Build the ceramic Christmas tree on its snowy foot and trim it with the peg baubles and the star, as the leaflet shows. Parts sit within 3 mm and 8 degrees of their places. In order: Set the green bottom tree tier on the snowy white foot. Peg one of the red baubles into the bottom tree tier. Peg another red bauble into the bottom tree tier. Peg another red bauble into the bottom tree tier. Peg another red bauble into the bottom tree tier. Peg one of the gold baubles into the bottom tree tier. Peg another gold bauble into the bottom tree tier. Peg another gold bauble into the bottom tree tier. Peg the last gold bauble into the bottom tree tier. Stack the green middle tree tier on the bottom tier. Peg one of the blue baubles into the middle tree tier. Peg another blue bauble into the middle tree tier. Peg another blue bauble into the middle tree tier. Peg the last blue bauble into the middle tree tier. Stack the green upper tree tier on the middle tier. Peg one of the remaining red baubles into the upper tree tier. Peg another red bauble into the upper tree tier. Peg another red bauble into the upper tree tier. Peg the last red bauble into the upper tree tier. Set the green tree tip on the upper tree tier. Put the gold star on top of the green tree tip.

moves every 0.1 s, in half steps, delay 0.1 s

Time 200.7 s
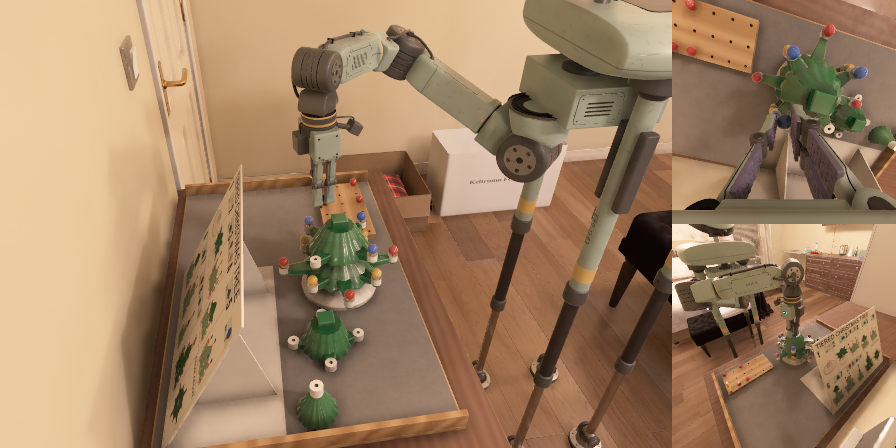C536 R492632462500600501541501409017e533588539

R495498456e485498467
R496502458e485498467
R496506458
R494518451
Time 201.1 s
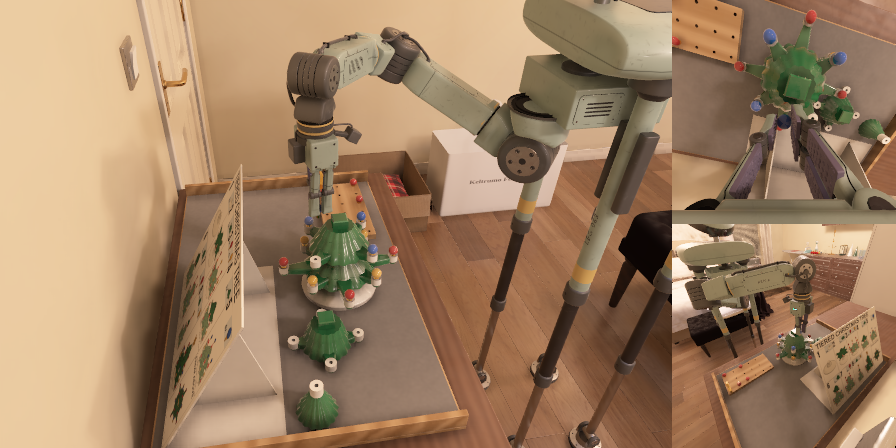C536 R491632454500600500541500409017e530588533

R494532444
R494540441
R496534448e483510463
R498520469
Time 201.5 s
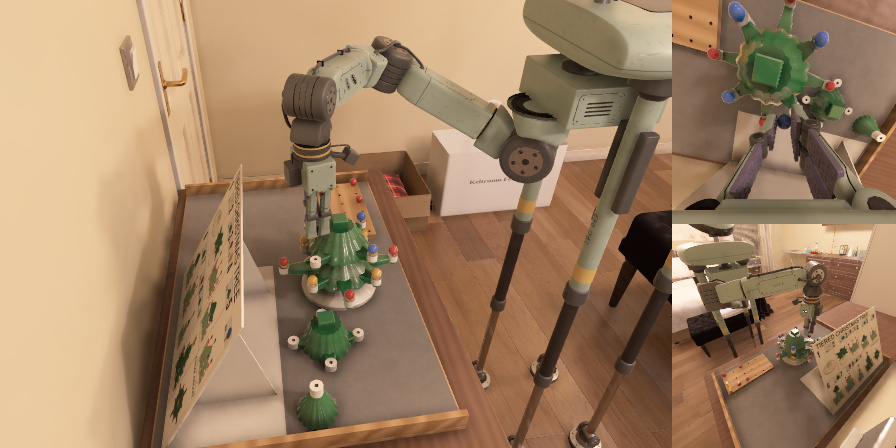C536 R490638443500600501541500409017e526590524

hold
hold
R500500500
hold
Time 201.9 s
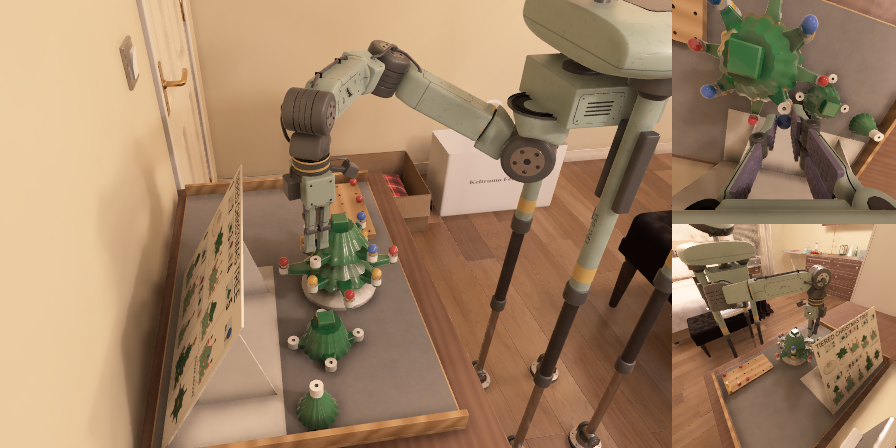C536 R489640439500600500541500409017e524591521

hold
hold
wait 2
R502508501
R503518502
